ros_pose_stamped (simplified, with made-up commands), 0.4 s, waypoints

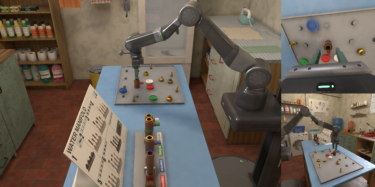R 661 -278 96, 0 0 -100, 0 -100 0, 52. Base. Camera 602 1077 791, 2 -85 -52, -100 -1 -3
pose: {position: {x: 0.6610, y: -0.2779, z: 0.0960}, orientation: {x: -1.000, y: 0.000, z: 0.002, w: 0.001}}
gripper: {position: 0.0516}
base: {forward: 0.0000, left: 0.0000, turn_left: 0.000}

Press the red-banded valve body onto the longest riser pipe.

pose: {position: {x: 0.6610, y: -0.2779, z: 0.0760}, orientation: {x: -1.000, y: -0.005, z: 0.002, w: 0.000}}
